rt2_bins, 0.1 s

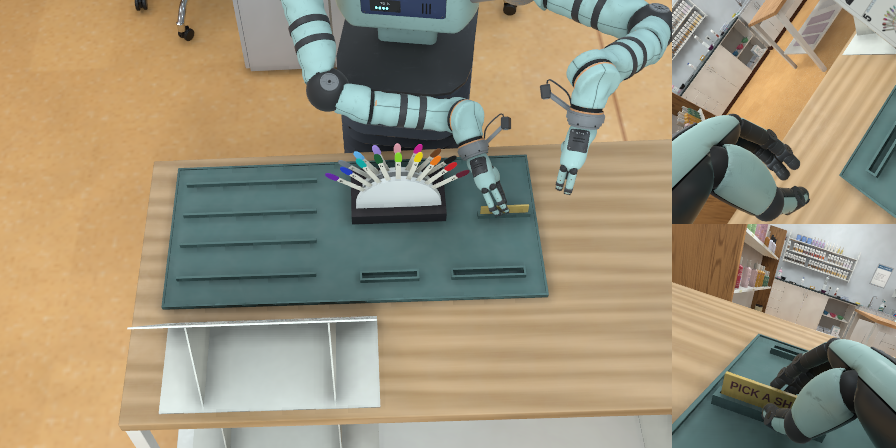R 465 259 37, 22 52 -82, 96 1 27, 15, tips 14 31 102, 19 58 106, 3 58 106. L 559 359 254, 0 1 -100, -100 8 0, 16, tips 12 -25 104, 20 -53 105, 5 -53 105. Base. Camera 1625 192 1605, -56 -14 -82, -17 98 -6

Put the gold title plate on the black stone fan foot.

0 128 128 128 128 128 128 230 128 129 128 128 127 128 128 127 128 128 128 128 128 128 128 205 128 128 128 128 128 128 128 128 128 128 128 128
